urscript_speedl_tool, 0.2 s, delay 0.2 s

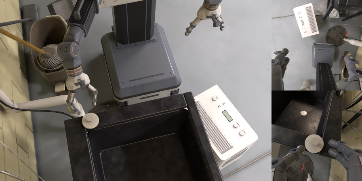R -228 1241 556, 18 77 -61, -85 -19 -50, 56, tips 0 -37 145, 12 36 146, -12 36 146. L 269 1142 865, 0 100 0, -97 0 -23, 126, tips 0 75 145, 12 -74 147, -12 -74 147. Camera 2259, -2 89 45, 100 2 0

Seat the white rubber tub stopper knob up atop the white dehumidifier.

speedl(in_tool([0.002, -0.006, 0.098, 0.00, 0.00, 0.00]), a=5) # right
rq_move(162) # right
set_thumb([0.000, 0.027, 0.000]) # right
set_index([0.000, -0.027, 0.000]) # right
set_middle([0.000, -0.027, 0.000]) # right
speedl(in_tool([0.000, 0.000, 0.000, 0.00, 0.00, 0.00]), a=5) # left
rq_move(0) # left
set_thumb([0.000, 0.000, 0.000]) # left
set_index([0.000, 0.000, 0.000]) # left
set_middle([0.000, 0.000, 0.000]) # left
